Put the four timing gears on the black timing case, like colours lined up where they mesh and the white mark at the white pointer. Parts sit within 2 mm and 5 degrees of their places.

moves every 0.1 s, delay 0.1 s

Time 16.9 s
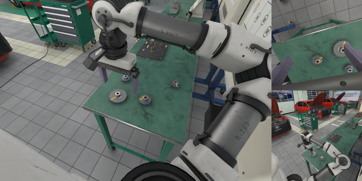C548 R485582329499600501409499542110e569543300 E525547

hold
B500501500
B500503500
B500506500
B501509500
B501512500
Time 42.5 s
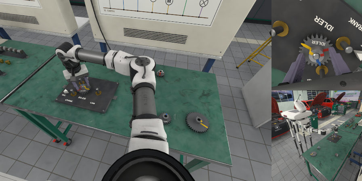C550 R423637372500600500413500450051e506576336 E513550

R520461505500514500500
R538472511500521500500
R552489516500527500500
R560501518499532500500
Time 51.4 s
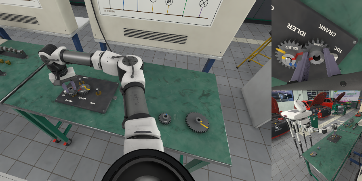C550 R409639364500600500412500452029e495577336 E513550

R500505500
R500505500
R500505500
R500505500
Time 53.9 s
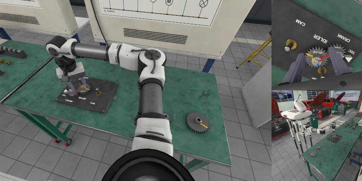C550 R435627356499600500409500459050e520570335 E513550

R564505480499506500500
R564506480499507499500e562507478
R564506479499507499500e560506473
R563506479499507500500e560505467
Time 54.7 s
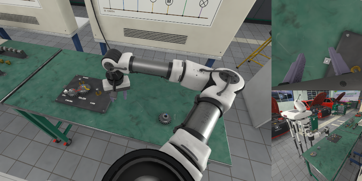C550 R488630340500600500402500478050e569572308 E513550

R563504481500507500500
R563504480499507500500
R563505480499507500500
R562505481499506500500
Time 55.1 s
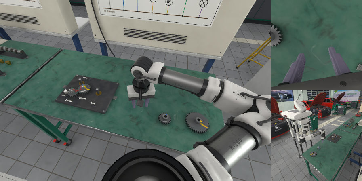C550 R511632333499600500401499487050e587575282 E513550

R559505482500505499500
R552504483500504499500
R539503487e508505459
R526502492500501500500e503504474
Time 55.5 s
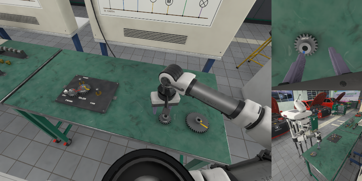C550 R533634327500600500400500492050e593576259 E513550

R513501497500501500500
hold
hold
hold
hold
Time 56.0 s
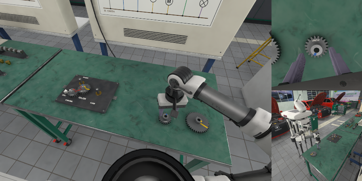C550 R536634326500600500400500493050e594576256 E513550

R500506502
R501513503
R501520504
R501522503
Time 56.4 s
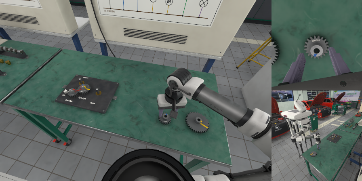C550 R536639327500600500400500493050e594578256 E513550

R500520501
R500515500
R500508500
R500503500
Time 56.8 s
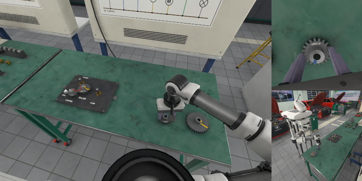C550 R537645327500600500400500493050e594581257 E513550

hold
hold
R500500500500500500460
R500500500500500500460
R500500500500500500460
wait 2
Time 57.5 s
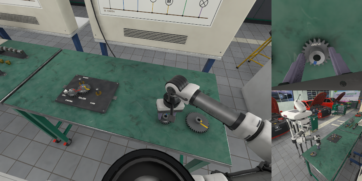C550 R536646327500600500400500493036e594581257 E513550

R500500500500500500464
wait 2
R500498500
R500489500
R499477501500501500500
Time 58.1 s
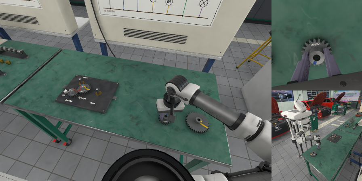C550 R536645327500600500400500493030e594581257 E513550

R495464503500505500500e499484508
R487455506500510500500
R472462514500516499500
R457476522500521499500
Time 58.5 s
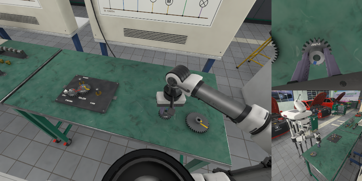C550 R533630329500600500400500503030e593573264 E513550

R447490527500524500500
R444496528500526500500
R444499527500528500500
R444499528501529500500e465497559
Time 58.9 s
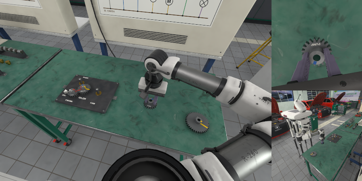C550 R511626340500600499407501538030e582568290 E513550

R444500528501530500500
R444500528501531500500
R444499528501532500500
R444499528501533500500
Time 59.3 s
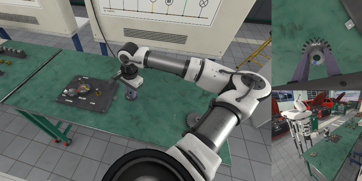C550 R484626353500600500436501577030e565567312 E513550

R445499528501533500500
R445499528501532500500
R444499529501531501500
R444499529501531501500
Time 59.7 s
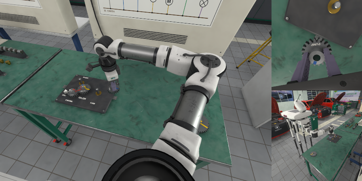C550 R461626364500600499477501597030e543565327 E513550

R444499529501530500500
R444499529501529500500
R445500529501527500500
R446501528501525500500
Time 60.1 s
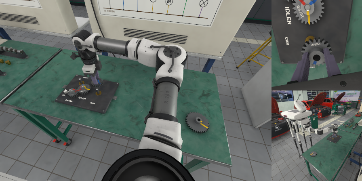C550 R440626374500600499514501599030e518565335 E513550

R449503527501522500500
R454506525501519500500
R465507520501514500500
R477506514501509501500
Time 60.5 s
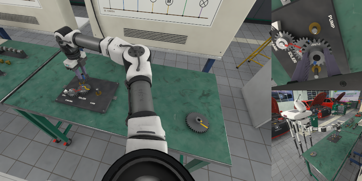C550 R419629384500600499543501590030e493568335 E513550

R490503508
hold
hold
R501499500
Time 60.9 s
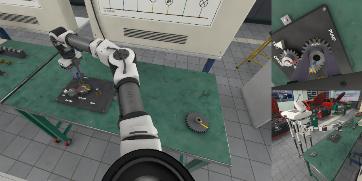C550 R415630386500600500547500588030e490569335 E513550

hold
R500501500
R499503500
R499505500
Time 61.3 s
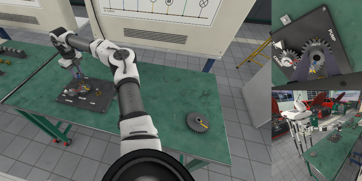C550 R414631386500600500547500588030e489570335 E513550

R500505500
R501505500
R501504500
R500504500
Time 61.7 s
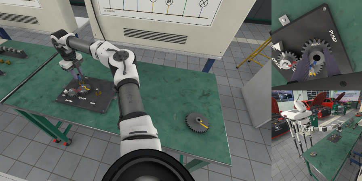C550 R414633386500600500547500588030e489571335 E513550

R500505500
R500505500
R500505500
R500505500
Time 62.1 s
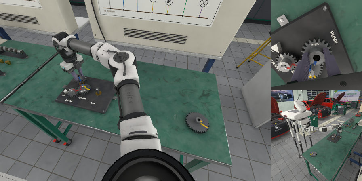C550 R414636386500600500547500588030e489572335 E513550

R500505500
R500504500
R500504500
R500505500
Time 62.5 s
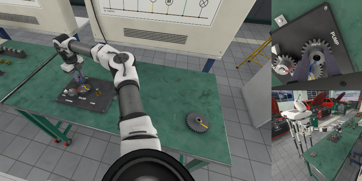C550 R414638386500600500547500588030e489573335 E513550

R500505500
R500505500
R500504500
R500505500
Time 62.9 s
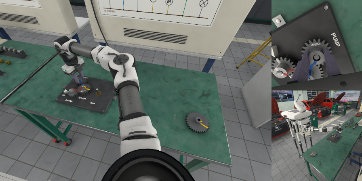C550 R414641386500600500547500588030e489575335 E513550

R500505500
hold
hold
R500502500500500500520
hold
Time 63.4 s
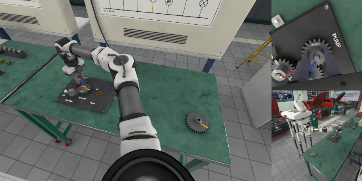C550 R414642386500600500547500588031e489575335 E513550

hold
R500501500
R500498500
R500488500
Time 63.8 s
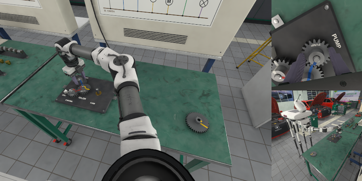C550 R414642386500600500547500588050e489575335 E513550

R502476499
R510463496500499500500
R521458491500497500500
R539471484500495500500
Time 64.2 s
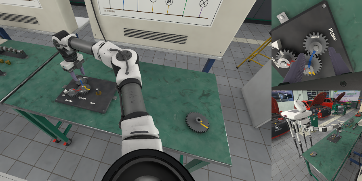C550 R418629385499600500546500589050e495568336 E513550

R554489478499494499500e565492499
R561501475499493499500
R562504474499492500500
R562505473499492500500
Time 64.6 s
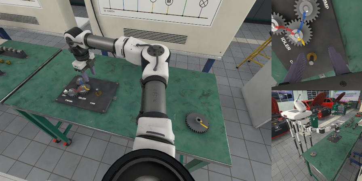C550 R442626375500600501537499593050e523565334 E513550

R562504473499491500500
R562505473499491500500
R562505474499491500500
R562505474499490499500
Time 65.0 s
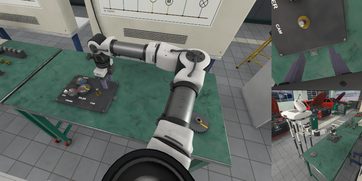C550 R468628365499600501525499597050e549565323 E513550

R562504474499490499500
R562504474499490500500e551505458
R562504474499490500500
R561504474499490500500
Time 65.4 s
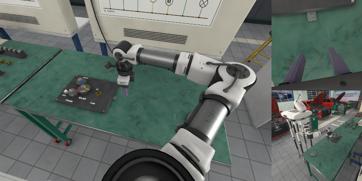C550 R493630354500600501511500599050e571566306 E513550

R561504474499490500500
R561504474499490500500
R561504474499490500500
R561504474500491500500
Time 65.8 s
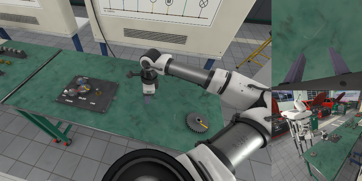C550 R522631342499600500494500600050e586567282 E513550

R561504474500491500500
R561503475500491499500
R561503475499492499500e511506441
R561504475499492500500
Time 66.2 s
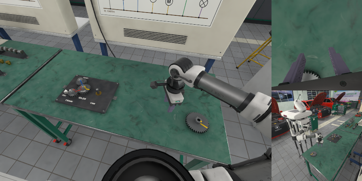C550 R545632333500600500484500599050e593569256 E513550

R560504475500492500500
R557503476500493500500
R552503478500495500500
R541502483500496500500
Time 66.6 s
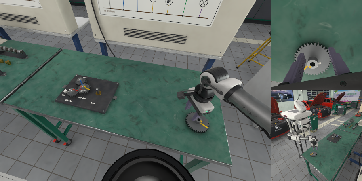C550 R569634323499600500474499597050e594570236 E513550

R529502488500497499500
R515501494
hold
hold
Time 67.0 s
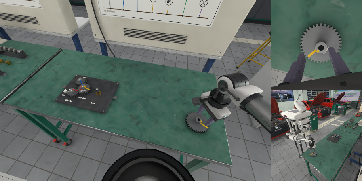C550 R577634320500600500471500596050e593570230 E513550

hold
R500506503
R500512506
R499519507
R499522506
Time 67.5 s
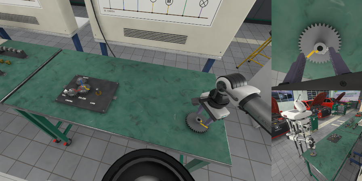C550 R577637322500600500472500596050e593572233 E513550

R500521503
R500515501
R500508500
hold
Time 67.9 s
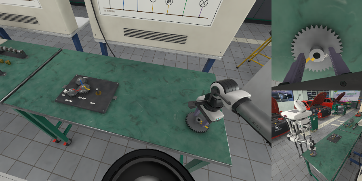C550 R577645323500600500472500596050e594576234 E513550

R500501500
hold
R500500500500500500460
R500499500500500500460
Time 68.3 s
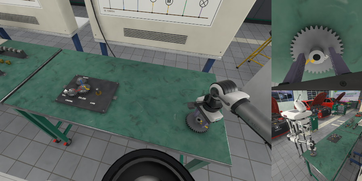C550 R577645323500600500472500596050e594576234 E513550

R500500500500500500460
hold
R500500500500500500462
hold
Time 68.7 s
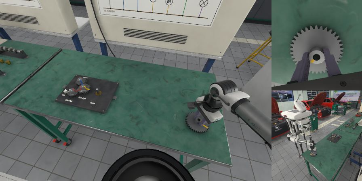C550 R577645323500600500472500596030e594576234 E513550

R500498500
R500489500
R499476501500501500500
R494459503500507500500
R485449505500514500500
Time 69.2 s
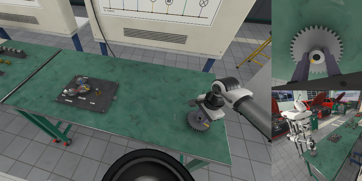C550 R575635323500600500478500598030e593571234 E513550

R467458511500521500500e500480519
R451474516500526500500
R441489520500530499500
R439495520500533499500
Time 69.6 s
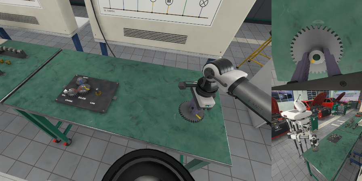C550 R558626329500600500511500599030e593564245 E513550

R438498520500535500500
R439498520500536500500
R439497520500538500500e488492556
R440497520501539500500
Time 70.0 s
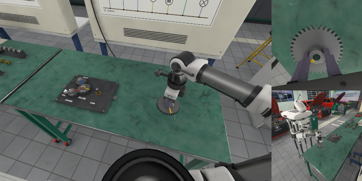C550 R532626337500600499559500581030e590560268 E513550

R440497521501539500500
R441497520500540499500
R441497520500540499500
R441497520501539500500
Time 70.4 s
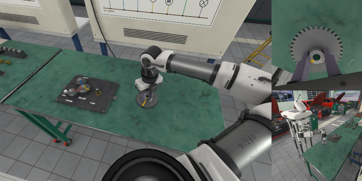C550 R507627345500600499593500536030e579556292 E513550

R440496520501539500500
R440496520501539500500e457496548
R440496521501538500500e454499545
R440497521501536500500e450497541
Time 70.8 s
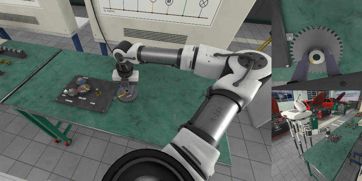C550 R482627353500600500598500481030e561554312 E513550

R439497521501534500500e447496537
R439498520501531500500e446497532
R443500519500528500500
R449503517500523500500
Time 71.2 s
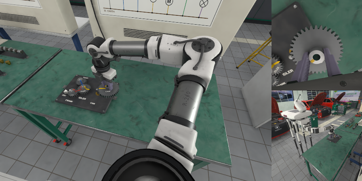C550 R454628362500600499577499437030e539554326 E513550

R461504514501517500500
R474503509501511500500
R488500505
R497498502500502501500
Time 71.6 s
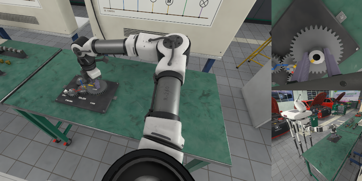C550 R444630365500600500568500427030e526556331 E513550

hold
R501496500500500500500
hold
R500498500
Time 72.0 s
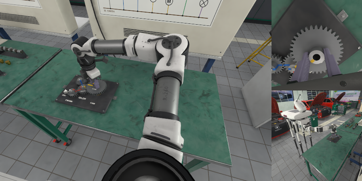C550 R444630366500600500568500427030e527556331 E513550

R500501500
R500503500500501500500
R500503500
R501502500
